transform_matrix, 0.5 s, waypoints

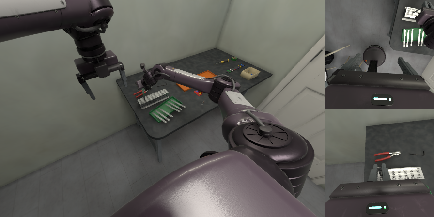R 718 -303 175, 70 -4 -71, -6 -100 0, 12. L 506 -83 398, 0 0 -100, 0 -100 0, 110. Camera 120 -48 680, 53 -38 -76, -58 -81 0
right matrix: 0.711 -0.062 0.701 0.718 -0.047 -0.998 -0.041 -0.303 0.702 -0.004 -0.712 0.175; gripper: 0.012
left matrix: 1.000 -0.002 -0.001 0.506 -0.002 -1.000 0.001 -0.083 -0.001 -0.001 -1.000 0.398; gripper: 0.110

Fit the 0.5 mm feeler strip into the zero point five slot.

right matrix: 0.708 -0.061 0.703 0.721 -0.044 -0.998 -0.043 -0.303 0.705 0.000 -0.710 0.175; gripper: 0.000
left matrix: 1.000 -0.001 0.000 0.506 -0.001 -1.000 0.000 -0.083 0.000 0.000 -1.000 0.398
